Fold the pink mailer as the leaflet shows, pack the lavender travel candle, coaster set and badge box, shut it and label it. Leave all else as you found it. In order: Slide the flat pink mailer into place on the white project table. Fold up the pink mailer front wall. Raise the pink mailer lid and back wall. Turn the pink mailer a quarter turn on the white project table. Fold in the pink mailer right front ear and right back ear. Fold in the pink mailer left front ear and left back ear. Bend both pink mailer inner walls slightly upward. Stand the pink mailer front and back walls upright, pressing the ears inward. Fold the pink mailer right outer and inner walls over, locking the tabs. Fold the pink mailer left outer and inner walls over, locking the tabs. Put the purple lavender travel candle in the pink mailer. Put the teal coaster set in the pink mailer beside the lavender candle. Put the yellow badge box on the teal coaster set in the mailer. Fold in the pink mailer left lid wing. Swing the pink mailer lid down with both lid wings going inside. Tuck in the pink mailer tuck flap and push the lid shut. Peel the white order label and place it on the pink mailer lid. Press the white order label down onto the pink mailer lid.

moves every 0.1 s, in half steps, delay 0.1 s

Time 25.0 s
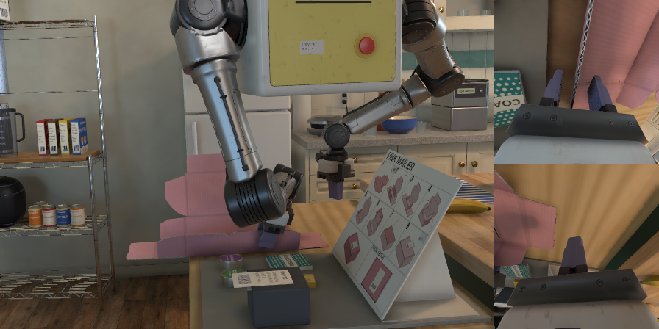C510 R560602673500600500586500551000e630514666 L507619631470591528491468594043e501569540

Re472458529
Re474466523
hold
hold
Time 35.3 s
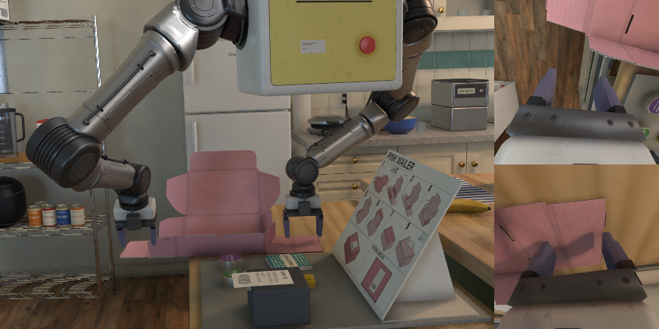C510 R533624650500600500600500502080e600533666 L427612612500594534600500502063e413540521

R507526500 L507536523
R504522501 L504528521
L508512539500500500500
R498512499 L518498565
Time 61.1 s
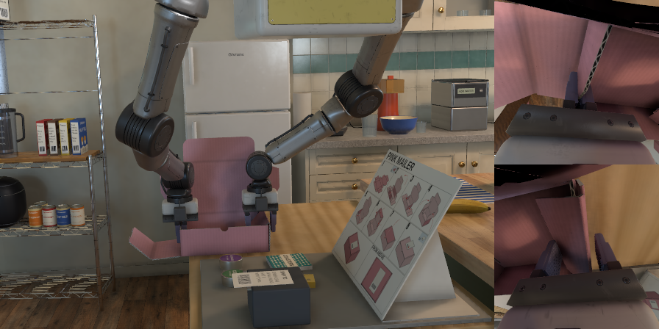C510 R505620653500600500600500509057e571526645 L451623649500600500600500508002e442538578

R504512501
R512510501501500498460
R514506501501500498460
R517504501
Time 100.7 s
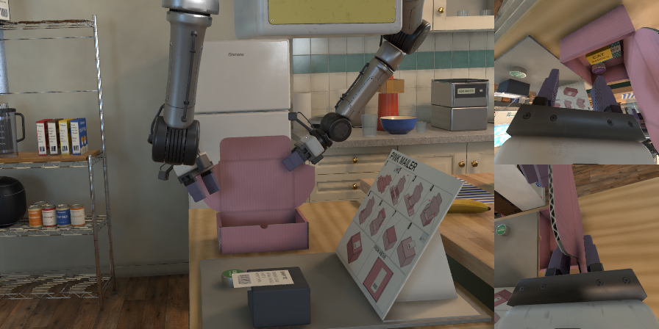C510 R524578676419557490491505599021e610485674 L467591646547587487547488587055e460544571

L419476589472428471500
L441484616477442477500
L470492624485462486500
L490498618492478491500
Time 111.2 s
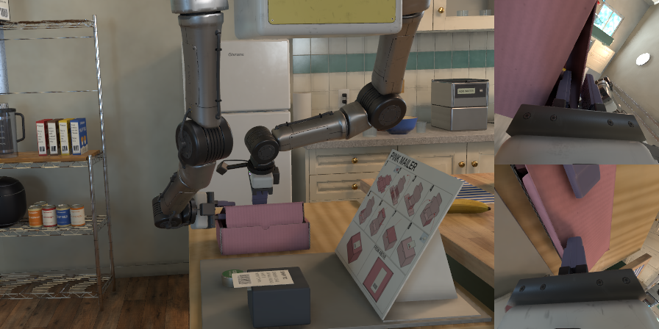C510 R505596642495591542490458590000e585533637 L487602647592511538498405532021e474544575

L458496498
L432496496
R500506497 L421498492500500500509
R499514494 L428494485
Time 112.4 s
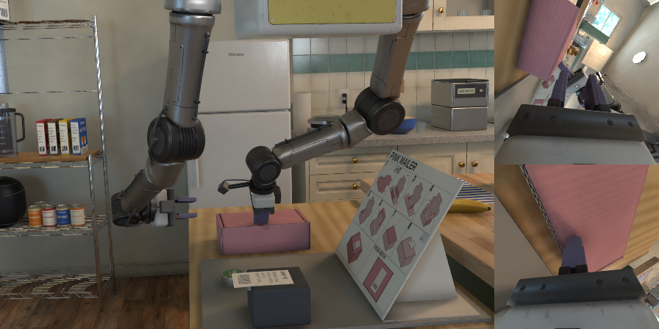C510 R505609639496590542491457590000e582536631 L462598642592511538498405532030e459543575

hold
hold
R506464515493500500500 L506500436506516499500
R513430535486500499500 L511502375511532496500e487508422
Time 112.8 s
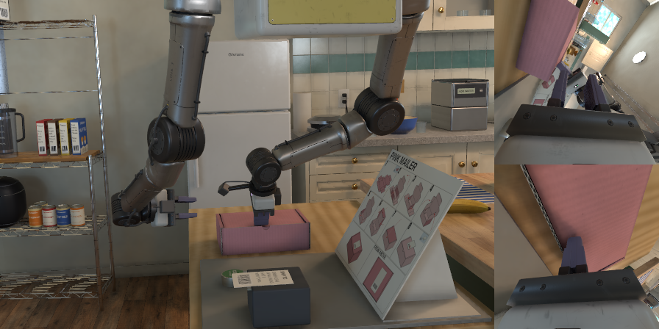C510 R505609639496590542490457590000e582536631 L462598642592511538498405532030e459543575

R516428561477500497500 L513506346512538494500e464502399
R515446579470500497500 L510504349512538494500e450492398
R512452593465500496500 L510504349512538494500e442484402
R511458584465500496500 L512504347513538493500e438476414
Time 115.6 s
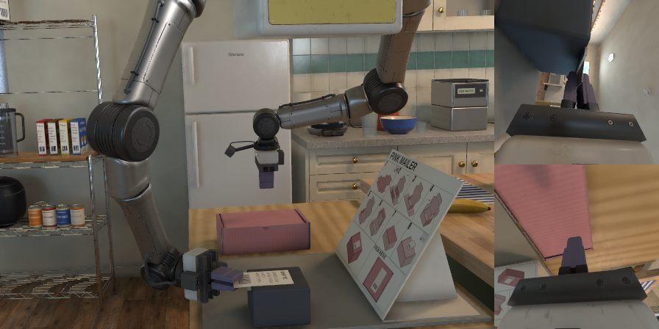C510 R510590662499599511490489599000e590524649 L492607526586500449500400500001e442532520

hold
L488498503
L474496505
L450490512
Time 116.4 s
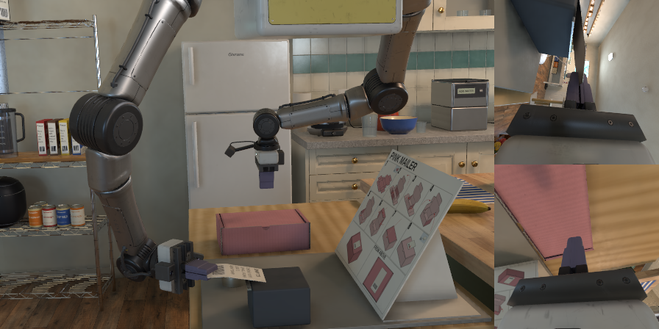C510 R510591662499599511490489599000e590524649 L477602530586500449500400500000e435528520

L450452509
L474468505
L492488501
hold
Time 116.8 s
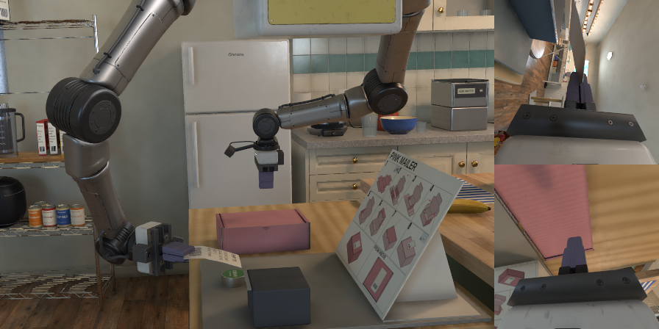C510 R510591662499599511490489599000e590524649 L468594532586501449501400500000e426522518

hold
L530498556500472500500
L560496615500442500500
L571494638497430500500
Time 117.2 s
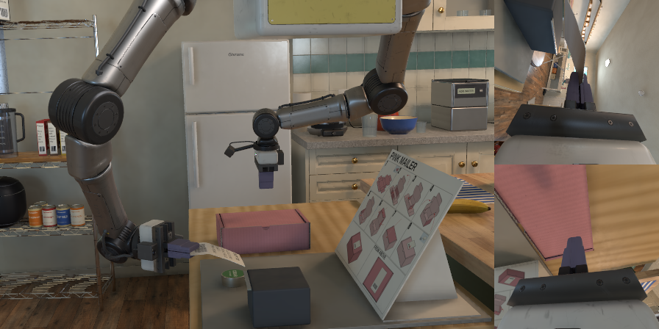C510 R510591662499599511490489599000e590524649 L472594540592501461501400500000e427522517

L566494637497428500500
L563492637499428502500
L563494637499428502500e573522481
L562494639499428502500e584524486
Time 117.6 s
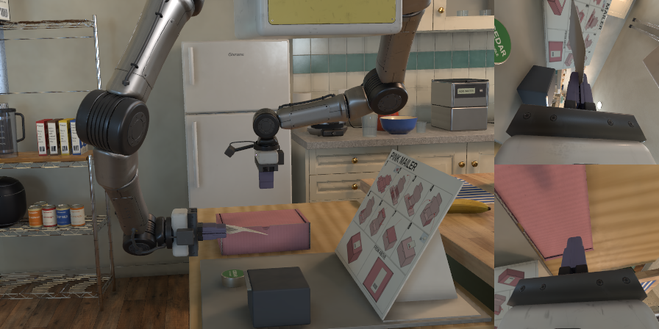C510 R510590662499599511490489599000e590524649 L487593569599501512501400502000e439527513

L558494638499430502500e597528492
L556496637500434500500e605530505
L552498636500440500500
L548502638499446502500
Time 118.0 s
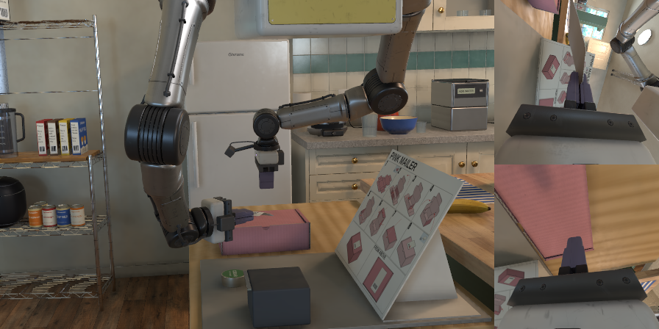C510 R510591662499599511490489599000e590524649 L499592598582501558500400502000e459533512

L543504637499452502500
L542506636499460502500
L537508632499466502500
L532508616499472502500
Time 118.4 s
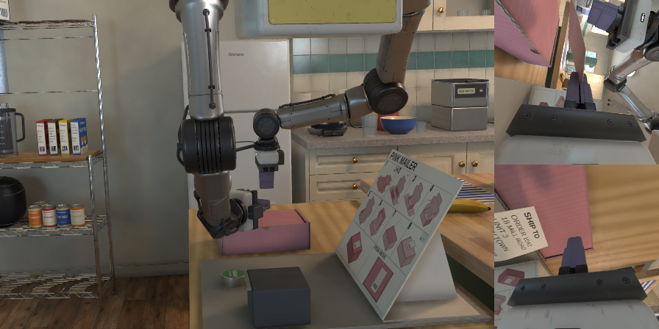C510 R510591662499599511490489599000e590524649 L509593627559502581500400503000e480540524

L527508589497478500500
L514518544490486500500
R498504499 L505530509484494501500e497504510
R498526499498500499500 L500534490480500500500e481504498
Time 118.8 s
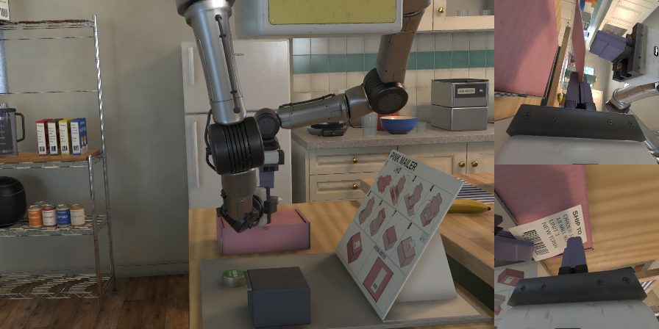C510 R510590662499599511490488599000e590524649 L513596643547506588499400507000e492542537

R500550497 L499532492480500497500e481502498
R501560498 L499528494482500497500e486502502
R501556498498498499500 L501526496487500497500
R500536497 L500516497
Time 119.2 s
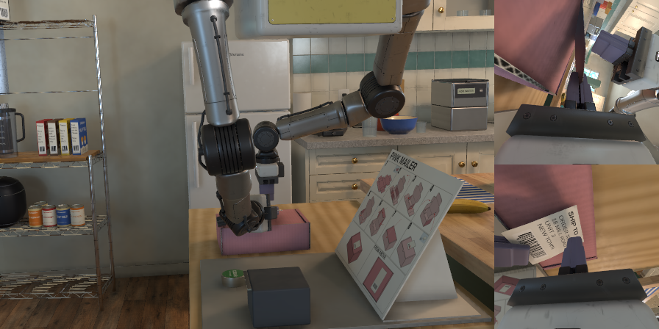C510 R510601662499599511489489599000e587526647 L513602641547517587497402521000e489543538

hold
hold
hold
R498516503
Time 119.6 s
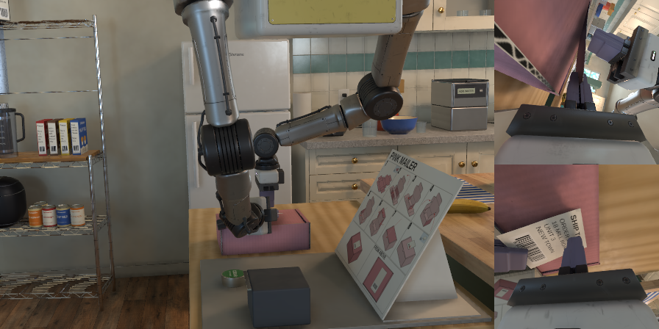C510 R510604662500600510488490599000e585527645 L513604641547518586497403522000e488543538

R496532505499498502500 L500500500500500500514
R496532502
R499522502
R500512500
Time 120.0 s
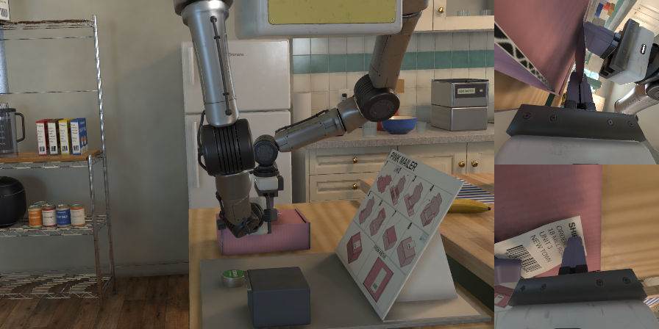C510 R509609662499600509488491599000e583528644 L513604641547518586497403522000e488543538

hold
hold
L501498498
L501498488
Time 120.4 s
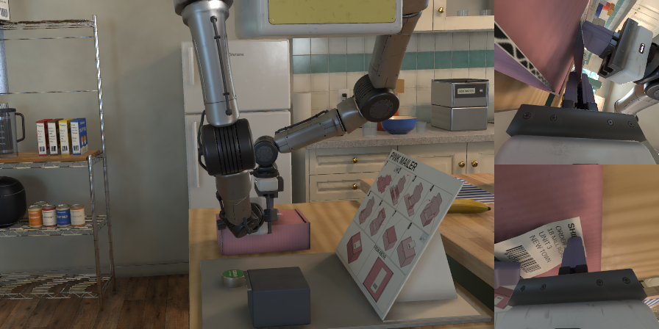C510 R509610662499600509488491599000e583528643 L513604641547518586497403522009e488543538

L502500474500498500500
L505496451
R501504498 L503490437
R502496494 L480482437
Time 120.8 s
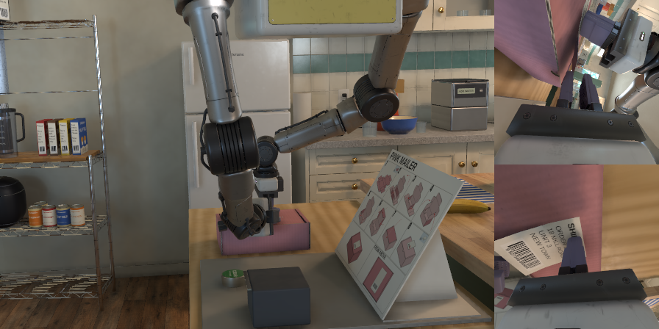C510 R509610662499600509488491599000e582529643 L514603634546518587497403522014e490542533

R502486484 L455476447
R504488465 L443474453e456484446
R505498451 L441474455
R506512459 L443474453
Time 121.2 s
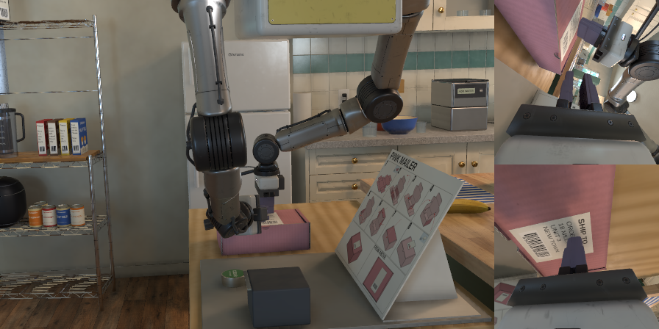C510 R510608657499600509488491599000e585529643 L505598622546519587497403522014e485538520

R503518480 L444474454
R501514496 L442474458
R500504497 L446476458
R500494493e502496507 L466484472
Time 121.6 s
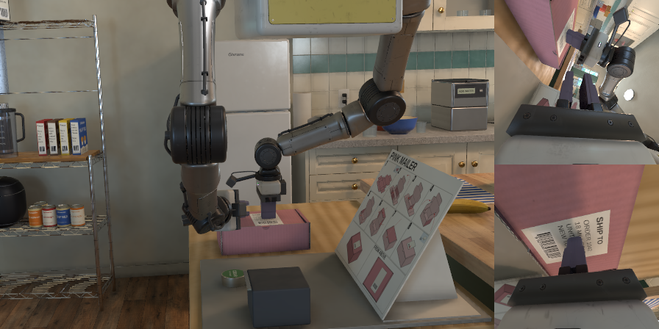C510 R511610653499600509488490599000e586531640 L492592612546519587497403522014e477533510

R502486484
R507488468
R507498452
R505512458
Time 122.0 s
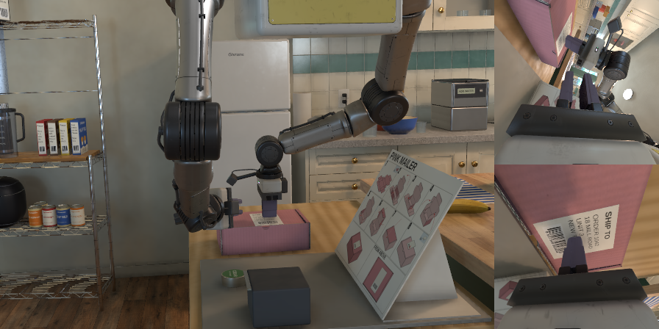C510 R512608648499600509488490599000e587531640 L490591610546518587497403522014e475531506

R501520478
R502514494
R501506498
hold
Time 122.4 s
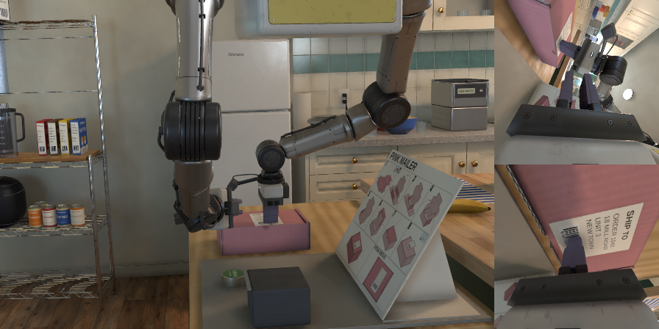C510 R512610644499600510488490599000e588533638 L490591610546518587497403522014e475531507

hold
R500464500500500500540
R498422503500500500540
R492402517501500498540
R488404526501500498540
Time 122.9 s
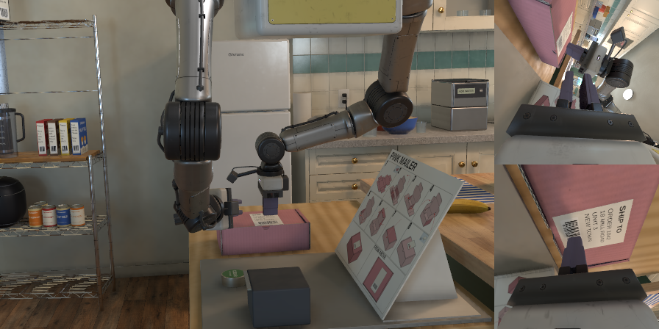C510 R512602644499600510488490599001e590531640 L490591610546518587497403522014e475531507

R483404532500500500540e500470543
R486412532
R490446523
hold
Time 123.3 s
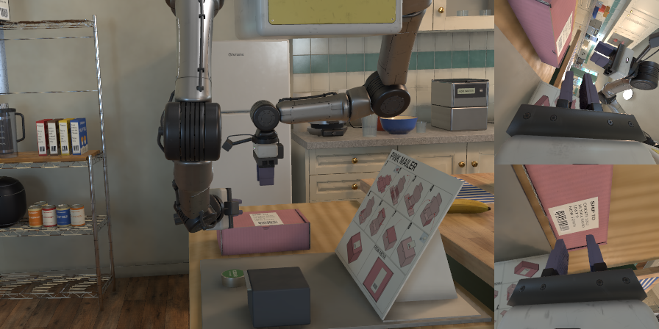C510 R509582650499599510488490599037e590526648 L490591610546518587497403522014e475531507

hold
R500500500
hold
hold
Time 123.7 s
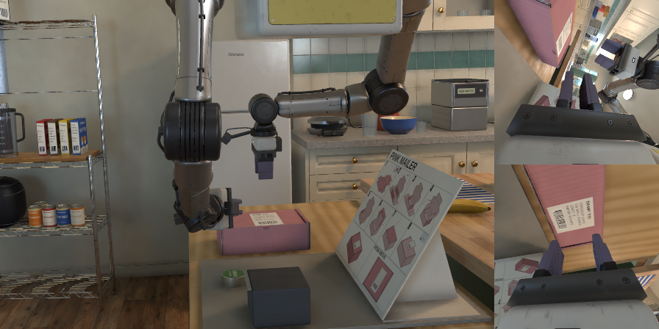C510 R508580651499600510488490599050e590525649 L490591610546518587497403522014e475531507

hold
hold
hold
hold
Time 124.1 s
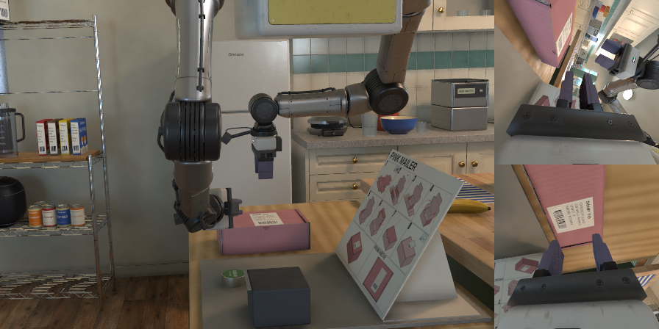C510 R508580651499600510488490599050e590525649 L490591610546518587497403522014e475531507

hold
hold
hold
hold
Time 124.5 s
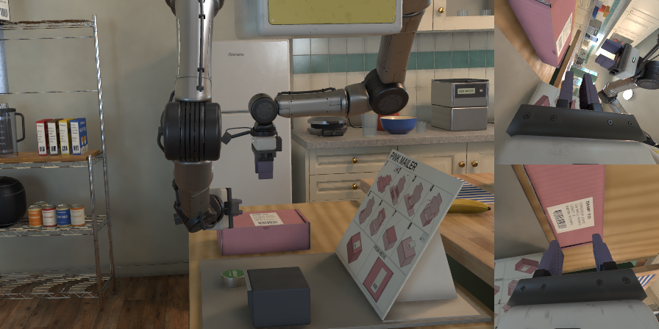C510 R508580651499600510488490599050e590525649 L490591610546518587497403522014e475531507

done
